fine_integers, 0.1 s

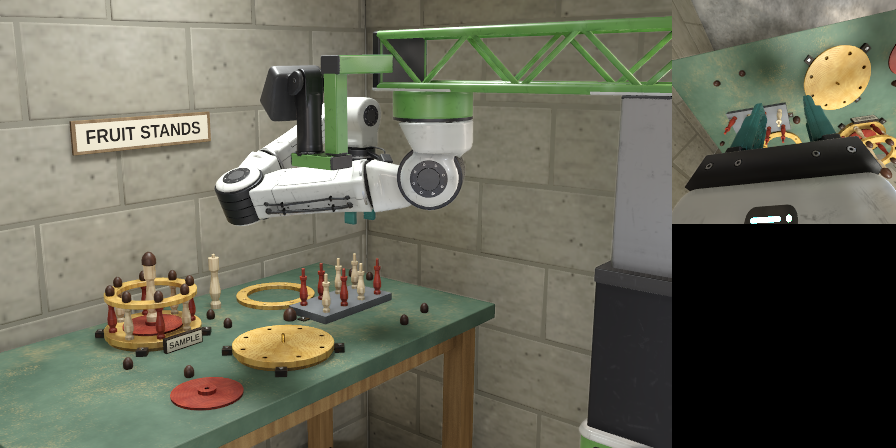R 624 -137 290, 0 0 -100, 0 100 0, 53. Base. Camera -462 1088 625, 67 -71 -21, -73 -69 -1
62368,-13692,28977,-1,-31409,26,5284,0,0,0

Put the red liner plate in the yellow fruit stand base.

62373,-13335,28747,1,-31409,0,5284,-4,17,5
